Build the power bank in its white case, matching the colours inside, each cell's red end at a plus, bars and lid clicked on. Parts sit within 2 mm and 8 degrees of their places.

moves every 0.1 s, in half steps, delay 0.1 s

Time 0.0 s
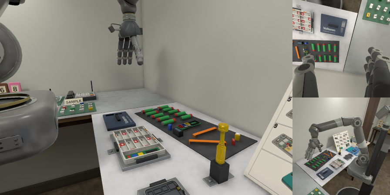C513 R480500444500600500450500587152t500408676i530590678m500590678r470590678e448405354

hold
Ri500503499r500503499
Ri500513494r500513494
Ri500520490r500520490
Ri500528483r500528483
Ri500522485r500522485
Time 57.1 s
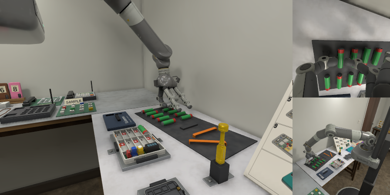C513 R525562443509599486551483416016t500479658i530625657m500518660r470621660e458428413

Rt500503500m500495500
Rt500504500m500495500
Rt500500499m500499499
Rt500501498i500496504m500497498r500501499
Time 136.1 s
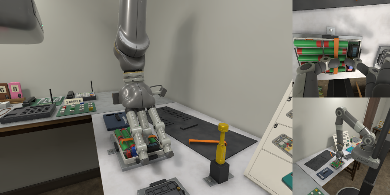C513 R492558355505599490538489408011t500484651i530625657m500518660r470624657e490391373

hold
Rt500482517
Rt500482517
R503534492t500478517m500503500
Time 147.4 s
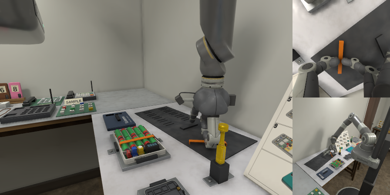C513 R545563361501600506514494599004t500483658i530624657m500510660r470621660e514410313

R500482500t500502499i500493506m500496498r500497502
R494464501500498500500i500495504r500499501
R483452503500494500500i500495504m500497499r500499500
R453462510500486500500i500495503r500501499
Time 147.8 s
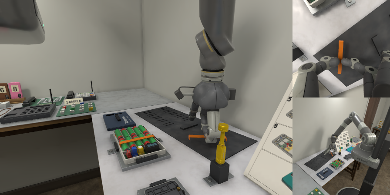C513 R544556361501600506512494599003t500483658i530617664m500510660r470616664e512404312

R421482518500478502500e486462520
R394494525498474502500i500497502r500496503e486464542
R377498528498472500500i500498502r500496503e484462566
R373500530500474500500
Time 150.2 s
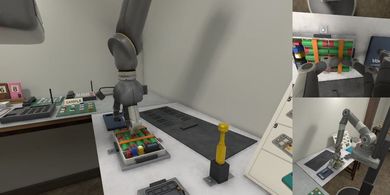C513 R484558375500600504462496592003t500484657i530610667m500510660r470610669e509399340

R500502498t500501500m500498499r500504497
Rt500501500m500499500r500501499
Rt500499500m500501500r500501500
Rt500497500m500503500
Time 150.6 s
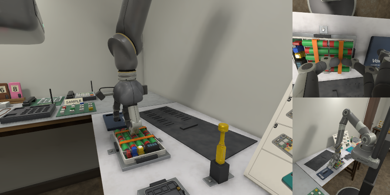C513 R484558375500600504462496592004t500484657i530610667m500510660r470609670e509399340

Rt500495500m500504500
R500500498t500495500i500503498m500508500r500504497
R500490498t500495500i500508495r500509494
R498480502502500500500t500496501i500509494r500510492
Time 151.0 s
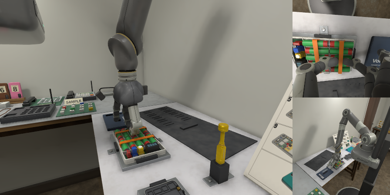C513 R484557375500600504462496593015t500479657i530613665m500517660r470614666e509398339

R493482515508500503500t500500501i500508494r500509492
R491492525513500508500i500507495
R494502519513500508500t500502500i500505496r500505496
R498508512509500506500i500503497r500507494
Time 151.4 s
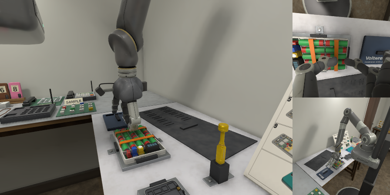C513 R482555379496599511463488592017t500478658i530623658m500519660r470618663e509398335

R499512506i500501499
R498516502
R498516498
R500518500t500499502
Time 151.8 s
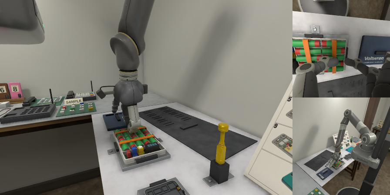C513 R482557379495599513463486592015t500481655i530624657m500519660r470623658e511401333

R500522502
R497524504t500496505
R497522504t500495507
R497520506t500494508
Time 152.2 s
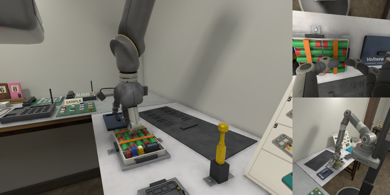C513 R482559379496599512463487592013t500483652i530624657m500519660r470623658e511402334

Rt500493509
Rt500492510
R497518506t500491511
R497510506t500490512
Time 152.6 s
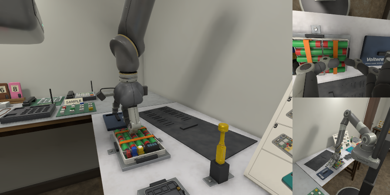C513 R482558379496599512463488592013t500483653i530624657m500519660r470623658e511402334

R497500506504498503500t500490512
R494486509502486502500t500489512
R493474515500472500500
R486478532500456500500e465460567
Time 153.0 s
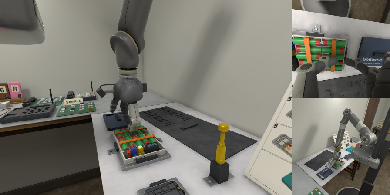C513 R481555381494599511452487587022t500474665i530624657m500519660r470623658e507395340

R477490547498442500500t500502497e468478577
R474496552496436497500t500506493e458484594
R473498556497438495500t500507493
R470498562499440496500
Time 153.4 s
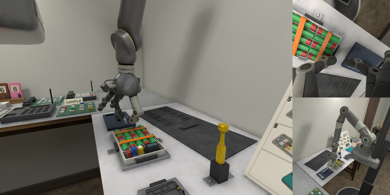C513 R476553392492599506418490556019t500477660i530624657m500519660r470623658e498391360

R467500561498440498500
R468500565499436496500t500501499
R465500571499426494500
R462502574499418494500
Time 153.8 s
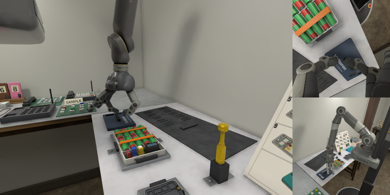C513 R468553407494600501401493509016t500479658i530624657m500519660r470623658e492393372

R468514561499426494500
R478528541501438496500
R490528521502462498500
R499522506
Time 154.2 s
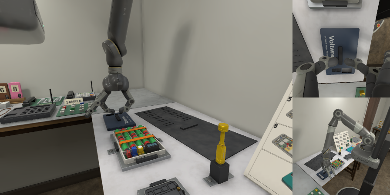C513 R463558417497600498407496464016t500479658i530624657m500519660r470623658e489400381

R502514500
R500504498500500500500
hold
hold
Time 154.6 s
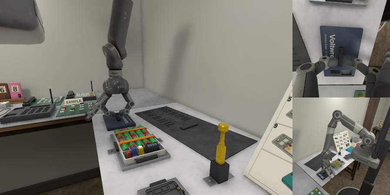C513 R464559417497600499407496463016t500479658i530624657m500519660r470623658e489401382

R500506500
R500512498
R500512498
R502510500
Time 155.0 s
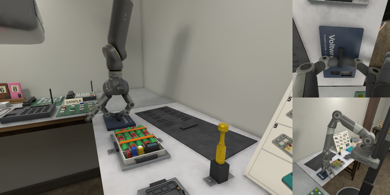C513 R464561417497600499407496463016t500479658i530624657m500519660r470623658e489402383

hold
hold
hold
Rt500505500m500495500
hold
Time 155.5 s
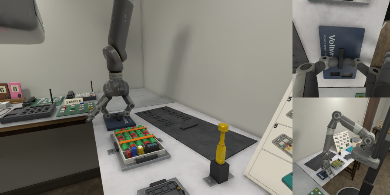C513 R464562417497600499407496463015t500480658i530624657m500518660r470623658e489403384

Rm500495500
Rt500504499m500495500
Rt500500499m500498499
Rt500502498i500496503m500496497r500499501
R500500498i500493506m500496497r500496503
R500498500t500503498i500492506m500495498r500495505
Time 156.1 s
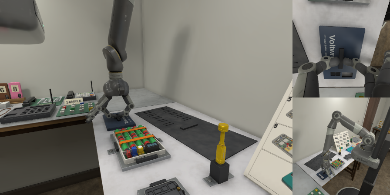C513 R464562417497600499407496463008t500483658i530622659m500514659r470623659e489403383

R500492500i500492506r500495504
R500486500i500492506r500494504
R500470498500502500500t500504498i500493505m500495497
R499448496500506500500i500492505m500494497r500498502
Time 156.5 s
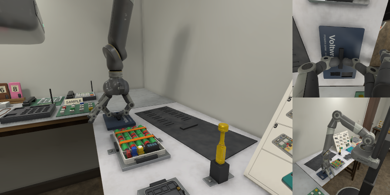C513 R464560417497600499407497463007t500483658i530613666m500513660r470613667e489400382

R504440489500528500500t500505498i500492505m500493497r500501500
R513450474500560500500i500492505m500493496r500500499
R518470459500582500500i500492505m500492496r500498501e482452478
R524488445500592502500t500505497i500492504r500498501e450450509
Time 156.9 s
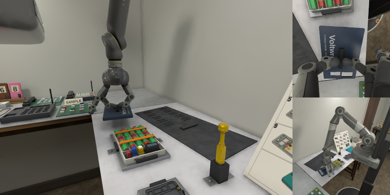C513 R466548413497600500400497495007t500484658i530603672m500513660r470609670e486388375

R527498440500594502500e429454532
R529498440500594500500e435468531
R532500437498596500500i500497501r500504497
R533500431498600500500
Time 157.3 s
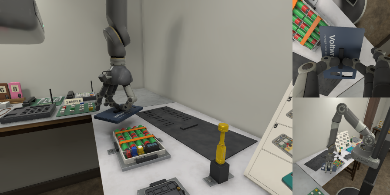C513 R472547399497600503423496563007t500484658i530597675m500513660r470604673e473380381

R533500429498602500500
R533500431498602500500
R533500431498604500500
R533500429500604500500
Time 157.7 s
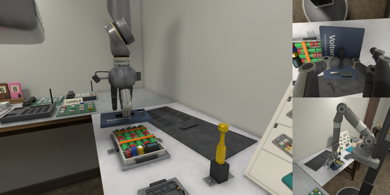C513 R479547384500600504492496600007t500484658i530595676m500513660r470602674e474379379

R531500430500604500500
R531500432500604500500
R528502438500600500500
R523506453498586500500
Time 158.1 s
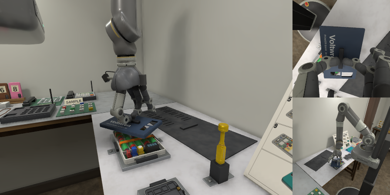C513 R486547368502600503568496573007t500484658i530595676m500513660r470602674e483380369

R514510470498568500500
R506514487500538500500
R503516496500512500500
R500510500
